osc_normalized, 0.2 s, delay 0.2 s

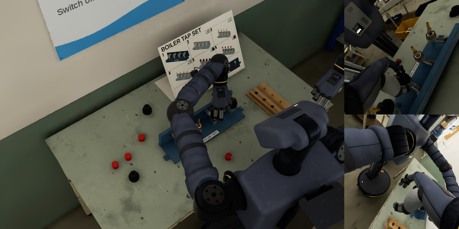R 230 -330 1092, 0 0 -100, -34 94 0, 53, tips 15 13 124, 24 81 125, 6 81 125, -10 40 66, -22 39 60. L 474 -40 905, 0 0 -100, 95 -31 0, 38, tips 24 -20 124, 24 -73 126, 6 -75 126, -10 -43 56, -22 -42 51. Base. Camera -253 512 2139, 53 -25 -81, -43 -90 0

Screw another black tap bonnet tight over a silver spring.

[0.000, 0.000, 0.000, 0.000, 0.000, 0.000, -0.12, 0.000, 0.000, 0.000, 0.000, 0.000, 0.000, 0.000, 0.000, 0.000, 0.000, 0.000, 0.000, 0.000, 0.000, 0.000, 0.001, 0.002, 0.036, 0.000, 0.000, 0.000, -0.11, -0.010, -0.003, 0.000, -0.006, 0.011, 0.000, 0.000, 0.000, 0.000, 0.000, 0.009, 0.025, 0.000, 0.005, 0.010, 0.000, 0.000, 0.000]
